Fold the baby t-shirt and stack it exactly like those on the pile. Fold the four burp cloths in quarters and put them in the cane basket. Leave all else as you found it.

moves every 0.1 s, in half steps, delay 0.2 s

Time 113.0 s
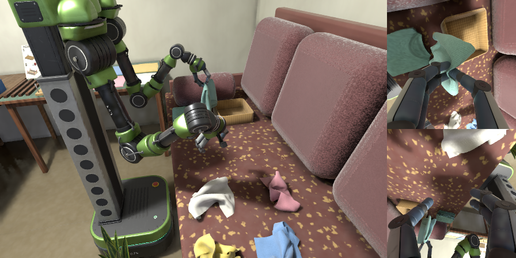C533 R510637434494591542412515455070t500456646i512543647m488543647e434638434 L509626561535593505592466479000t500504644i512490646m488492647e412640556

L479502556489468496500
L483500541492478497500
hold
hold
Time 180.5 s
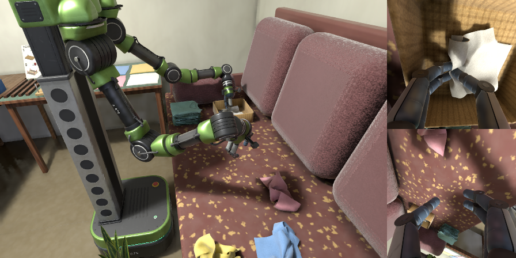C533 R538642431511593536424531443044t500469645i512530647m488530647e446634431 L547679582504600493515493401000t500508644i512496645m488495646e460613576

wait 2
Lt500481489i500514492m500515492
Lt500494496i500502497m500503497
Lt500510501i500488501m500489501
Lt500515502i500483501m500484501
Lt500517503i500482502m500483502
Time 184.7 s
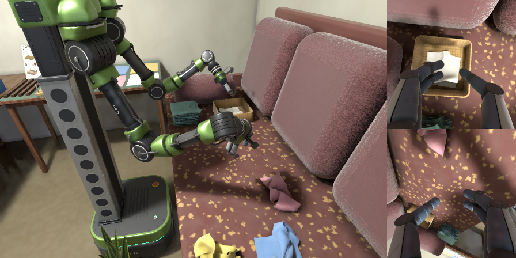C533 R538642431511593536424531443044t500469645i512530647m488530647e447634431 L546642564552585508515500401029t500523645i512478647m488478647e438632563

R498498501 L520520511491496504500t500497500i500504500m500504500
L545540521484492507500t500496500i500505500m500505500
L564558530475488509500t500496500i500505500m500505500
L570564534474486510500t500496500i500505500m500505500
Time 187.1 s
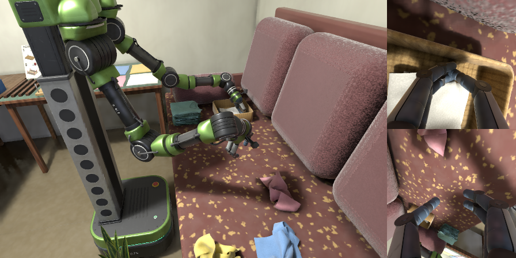C533 R538642431511593536424531443044t500469645i512530647m488530647e447634431 L569681570544590493527480406000t500502642i512501645m488500645e457617570

L498500477
L499500478
L499500478
L501500478
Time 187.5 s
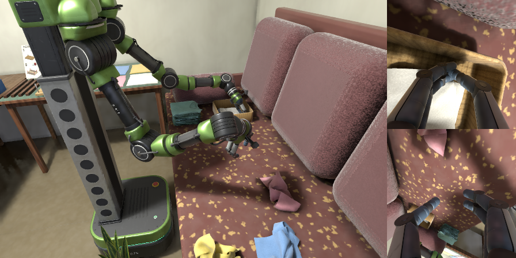C533 R538642431511593536424531443044t500469645i512530647m488530647e447634431 L569681566543590493527480406000t500502642i512501645m488500645e457618568

L500500476
L499498478
L497488484
L497476493
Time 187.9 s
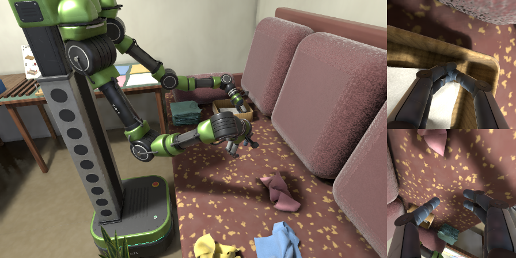C533 R538642431511593536424531443044t500469645i512530647m488530647e447634431 L569681562543590493527480406000t500502642i512501645m488500645e456619567

L496464500
L494456501
L487444499
L481432497
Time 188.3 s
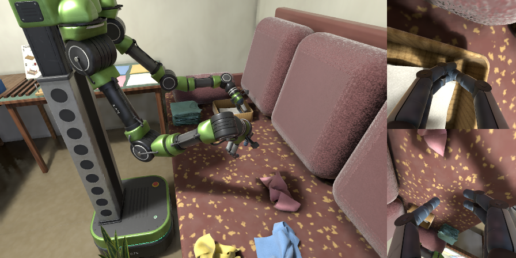C533 R538642431511593536424531443044t500469645i512530647m488530647e447634431 L569677561544590493527480406000t500502642i512501645m488500645e455620566

L476420495
L468416493t500483490i500513492m500514492
L455416483507504497500t500488493i500509494m500509494
L439420473516508493500t500494496i500504497m500505497
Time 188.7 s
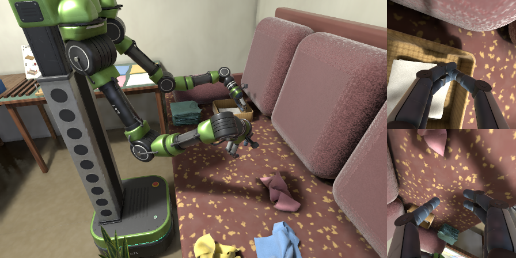C533 R538642431511593536424531443044t500469645i512530647m488530647e447634431 L566667561544590493527480406000t500502642i512501645m488500645e452622565

L429422464525512491500t500499499i500501499m500501499
L423422460526514490500t500504501i500497501m500498501
L421422461528514489500m500498501
L424426462526512490500
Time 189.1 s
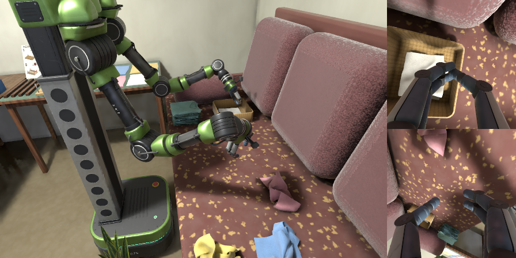C533 R538642431511593536424531443044t500469645i512530647m488530647e447634431 L556652556548588500521489403000t500504643i512498645m488498645e443629561

L445446475519510494500
L469470485
hold
hold
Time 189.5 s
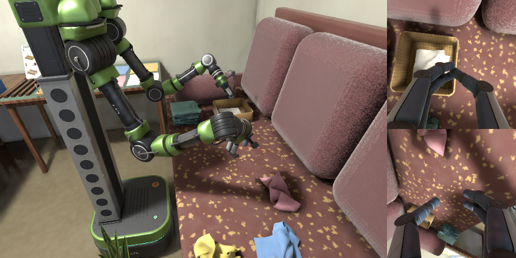C533 R538642431511593536424531443044t500469645i512530647m488530647e447634431 L546643551552585508515500401000t500506643i512497646m488498646e436633558

hold
hold
R506510493490490498500t500508500i500492500m500495500
R514522487480480494500t500510500i500490500
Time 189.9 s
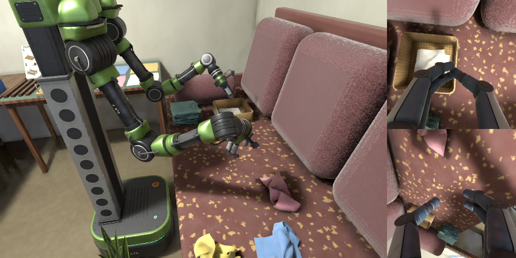C533 R538642431511593536424531443044t500469645i512530647m488530647e447634431 L546642551552585508515500401000t500506643i512497646m488498646e436633558

R523530483474470492500t500505500i500495500m500495500
R525532482472466491500t500504500i500495500m500495500 Li500501500
R527530481472466491500m500495500 Li500501500
R526528484471464489500i500498500m500499500 L496498502
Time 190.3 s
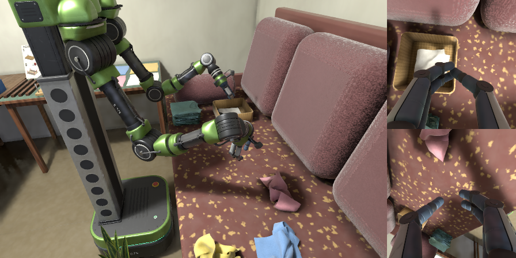C533 R541647428510596526433526430029t500477645i512522647m488524646e450632430 L546642551552585508515500401000t500506643i512497646m488498646e437632558

R527526486471464489500t500507498i500495499m500495499
R525526487474462490500t500501500i500499500m500498500
R526524488474462492500i500501500
R525520491476462491500t500497501i500502500
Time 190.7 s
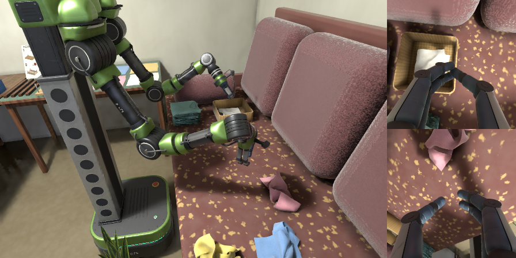C533 R546652425512598513451517415020t500482644i512518646m488520646e454630430 L546642551552585508515500401000t500506643i512498646m488498646e436633558

R524520496476460491500 Lt500500501
R525518497479460492500
R526516499481460491500
R524516500481458493500
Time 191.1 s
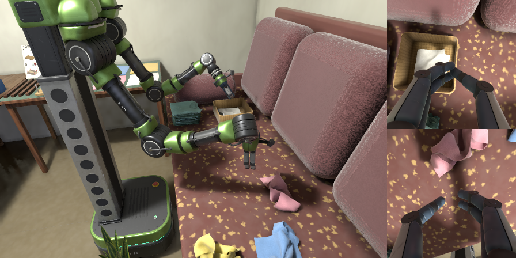C533 R550655424515599503471507404024t500479645i512520646m488520646e459628430 L546642551552585508515500401000t500506644i512498646m488497646e436633558

R523514503483458492500
R522514505483458492500 Lm500501500
R524512509485458491500
R523510512486456493500
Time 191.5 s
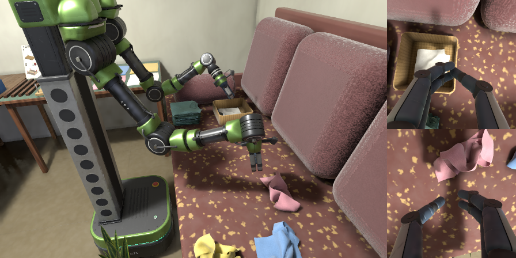C533 R555658424519598497494498400024t500479645i512520646m488520646e463625431 L546642551552585508515500401000t500506644i512497646m488497646e436633558

R522510514489456494500
R520508515489456494500
R516510517491454495500
R515508519493454494500
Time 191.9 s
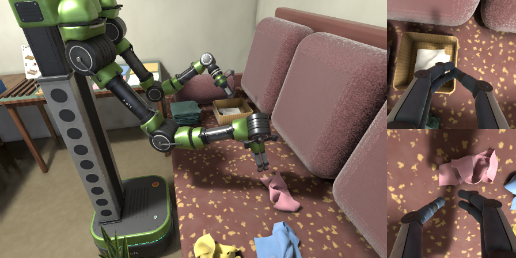C533 R558660425523597495516491402024t500479645i512520646m488520646e466623431 L546642551552585508515500401000t500506644i512497646m488498646e436633558

R514508522493454494500
R513506523496458495500
R508502518497468497500
hold
